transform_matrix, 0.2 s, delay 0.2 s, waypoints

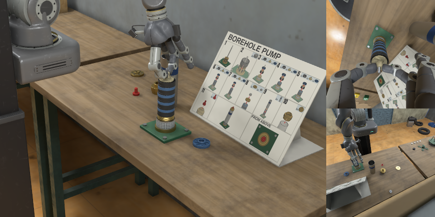R 396 -181 194, 11 -18 -98, 90 44 2, 10, tips 0 -20 158, 30 99 175, 0 13 160, -30 99 175. Base. Camera -523 -1358 806, 55 71 -44, 80 -60 2
matrix: -0.425 0.899 0.109 0.396 0.882 0.438 -0.176 -0.181 -0.206 0.021 -0.978 0.194; gripper: 0.010; thumb: 0.000 -0.020 0.158; index: 0.030 0.099 0.175; middle: 0.000 0.013 0.160; ring: -0.030 0.099 0.175
base: 0.000 0.000 0.000

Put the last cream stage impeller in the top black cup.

matrix: -0.415 0.904 0.105 0.396 0.885 0.428 -0.182 -0.181 -0.209 0.017 -0.978 0.182; gripper: 0.000; thumb: 0.000 -0.017 0.156; middle: 0.000 0.006 0.156; ring: -0.030 0.097 0.176
